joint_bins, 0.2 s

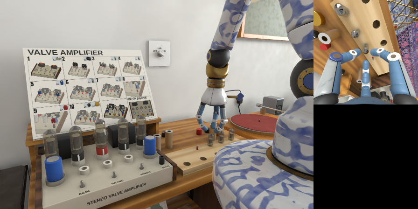R joints 1 19 -10 133 8 28 -138, 405 -55 893, 1 0 -100, -51 86 0, 29, tips 0 -22 147, 19 11 146, -19 11 146. Torso joints 547. Base. Camera -84 456 1151, 84 -48 -25, -49 -87 1

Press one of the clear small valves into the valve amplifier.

128 128 128 128 128 127 128 52 128 128 128 128 128 128 128 128 128 128 128 128 128
